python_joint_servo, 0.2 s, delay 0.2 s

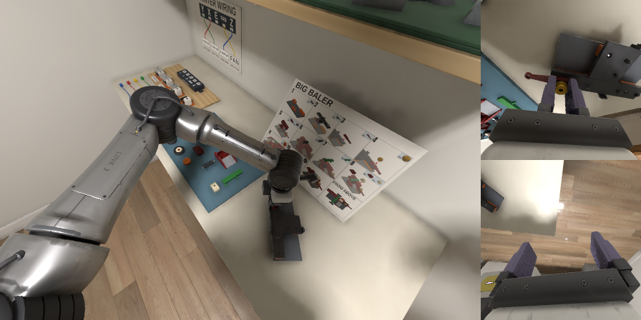R joints 143 72 -115 134 119 -98 61, 317 -317 318, 0 0 -100, 0 -100 0, 94. L joints 93 27 -108 104 88 -73 23, 486 81 62, 0 0 -100, -82 -58 0, 20. Torso joints 425. Base. Head 34 54. Camera 221 41 605, 49 33 -81, 55 -83 0
right.servo_j([2.496, 1.260, -2.004, 2.339, 2.078, -1.716, 1.056])
right.gripper.move(0.094)
left.servo_j([1.622, 0.471, -1.889, 1.823, 1.541, -1.270, 0.395])
left.gripper.move(0.020)
torso.move(0.425)
base.move(0.000, 0.000, 0.000)
head.move(0.587, 0.941)

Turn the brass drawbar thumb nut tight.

right.servo_j([2.503, 1.258, -2.009, 2.337, 2.080, -1.716, 1.054])
left.servo_j([1.626, 0.469, -1.896, 1.824, 1.542, -1.265, -0.502])
left.gripper.move(0.000)
